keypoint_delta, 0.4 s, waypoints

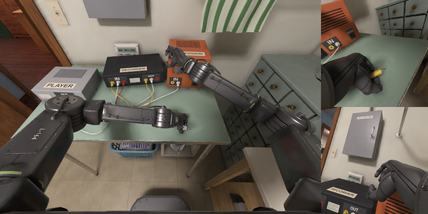R 22 301 542, -66 56 50, 0 -67 75, 13, tips 14 21 90, 14 58 91, 5 37 62, -8 34 55, -18 33 50. L 117 528 310, 34 93 -17, -43 0 -90, 13, tips 14 -22 91, 14 -57 91, 5 -37 62, -8 -34 55, -18 -33 49. Base. Head 0 50. Camera 528, 0 77 64, 100 0 0

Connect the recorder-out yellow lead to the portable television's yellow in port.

R500500500500497503500503497t500500500i500500500m500500500r500500499l500500499 L500501500502499507496499493t500495500i500505500m500500500r500500500l500500499 B500500500 E500500
